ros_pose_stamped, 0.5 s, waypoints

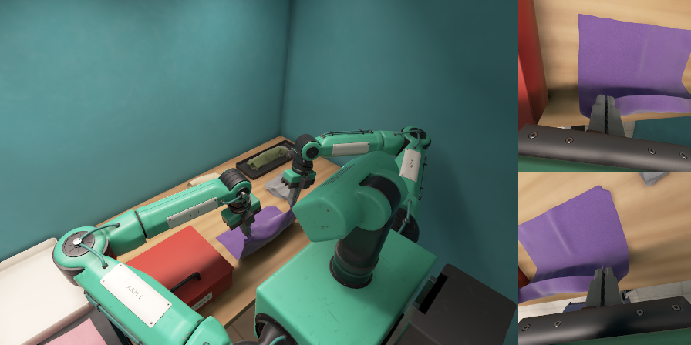R 406 -271 117, -2 24 -97, -21 -95 -23, 2. L 413 -61 119, -2 -19 -98, -11 -97 19, 2. Base. Camera -63 374 841, 56 -56 -61, -69 -72 3
right_pose: {position: {x: 0.4059, y: -0.2711, z: 0.1175}, orientation: {x: -0.988, y: 0.101, z: 0.024, w: 0.117}}
right_gripper: {position: 0.0021}
left_pose: {position: {x: 0.4133, y: -0.0606, z: 0.1188}, orientation: {x: 0.994, y: -0.058, z: -0.004, w: 0.097}}
left_gripper: {position: 0.0021}
base: {forward: 0.0000, left: 0.0000, turn_left: 0.000}

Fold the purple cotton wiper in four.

right_pose: {position: {x: 0.4460, y: -0.2739, z: 0.1136}, orientation: {x: -0.980, y: 0.172, z: 0.020, w: 0.100}}
right_gripper: {position: 0.0030}
left_pose: {position: {x: 0.4575, y: -0.0618, z: 0.1147}, orientation: {x: 0.996, y: -0.045, z: 0.010, w: 0.078}}
left_gripper: {position: 0.0029}
